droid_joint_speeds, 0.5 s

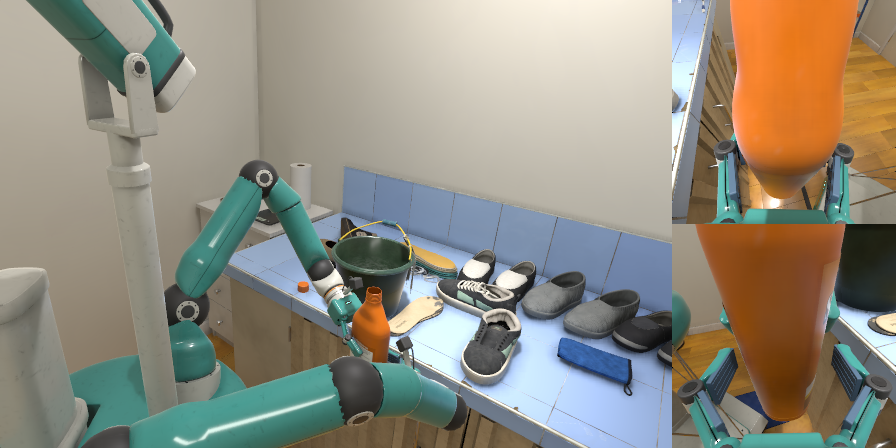R joints -12 73 65 55 81 50, 482 149 84, -48 85 -22, 87 49 0, 96. L joints 22 24 127 78 47 26, 479 151 129, 45 -78 -43, -87 -50 0, 60. Torso joints 558. Camera 296 -619 744, 11 92 -37, 99 -10 5

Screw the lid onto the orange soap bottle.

[0.00, 0.00, 0.01, 0.00, 0.00, -0.01, 0.48, 0.00, 0.00, 0.00, 0.00, 0.00, 0.00, 0.48, 0.000]
